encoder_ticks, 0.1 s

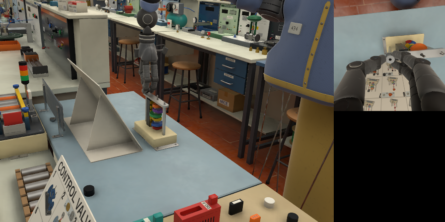R joints 114 49 -116 118 -76 9 76, 666 -294 185, -1 0 -100, 16 99 0, 13, tips 0 -19 176, 15 16 177, -15 16 177. Torso joints 698. Base. Camera 1208 800 567, -47 -80 -37, -87 49 3
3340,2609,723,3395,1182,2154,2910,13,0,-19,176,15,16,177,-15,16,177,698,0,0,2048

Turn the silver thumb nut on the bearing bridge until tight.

3332,2614,736,3397,1175,2153,3173,0,0,-9,172,15,9,175,-15,8,175,698,0,0,2048
